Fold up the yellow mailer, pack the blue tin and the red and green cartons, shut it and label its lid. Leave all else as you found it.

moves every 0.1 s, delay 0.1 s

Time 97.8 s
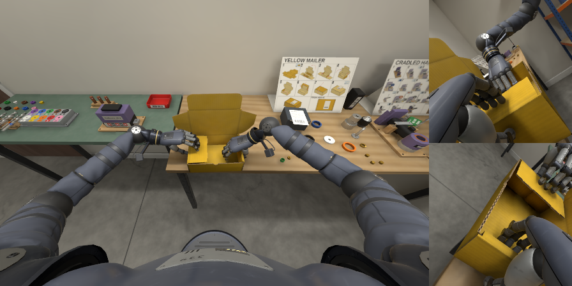C552 R525645341498600501400498495057t515514624i521586625m504586625r487580622l473581609e603597289 L474630341554584502416554496042t515479624i521423625m504421625r488418622l472416609e390601275 E500552

Rm500499500 L504513502500500516500m500500501l500503500
Ri500497500 L501512502500500515500t501491500i500505500m500502500r500506500l500506500
Rt500499500 L500512501499500515500
L501513501499500516500t501492499i500505500r500504500l500504500
L503516501499500518500t500495499i500505500m500502500r500504500l500504500
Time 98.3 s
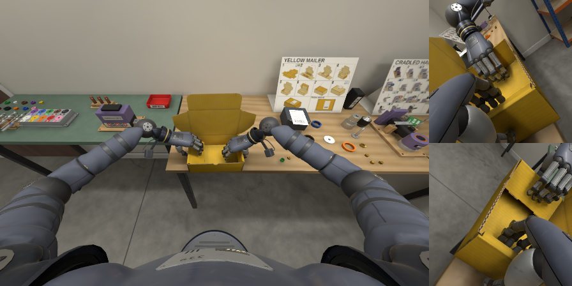C552 R524645341499600501400499495059t515512624i521586625m503586624r487580622l473581609e603597289 L475637341526597501403526496043t515480624i521423625m504421625r488424622l472422609e390595282 E500552

L503515502499500517500t500496499i500505499m500503500r500502500
L501510502499500513500t500495499i500505499l500503500
L499506501500500507500t500494499i500504499m500503499r500502500
L497504501500500503500t500493499i500504500m500502500l500502500
L497502501t500493499i500505500m500503500
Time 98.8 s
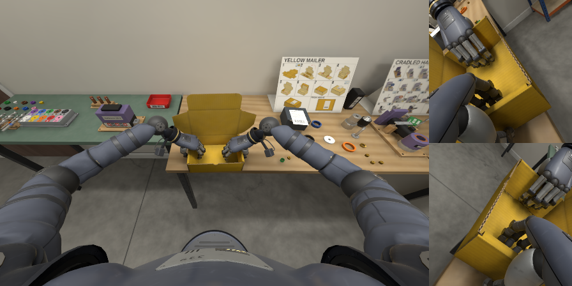C552 R524645341499600501400499495060t515512624i521586625m504586624r487580622l473581609e603597289 L475642341501600500400501496035t515476623i521428625m504425625r488427622l472427609e394592288 E500552

L497501501t500493499i500505500r500502499l501502500
L498501501t500492499i500507499m500503500l501502500
L498501501t501492499i500508499m500504500r500502500l500503500
L497501501t501491498i499510498m500504499
L497501501t501490498i499512498m500505499r500502500l500503500
